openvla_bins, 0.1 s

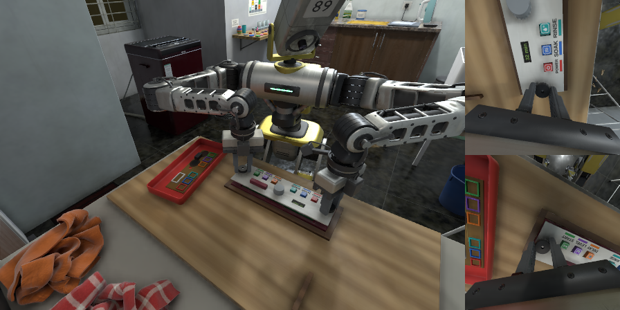R 31 39 687, 3 80 60, 100 -4 0, 27. L 239 125 558, 3 80 59, 83 -35 43, 27. Base. Camera 508, -3 -80 -60

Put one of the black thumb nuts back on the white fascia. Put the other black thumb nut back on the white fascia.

128 128 128 129 161 153 40 128 128 128 129 162 153 40 128 128 128
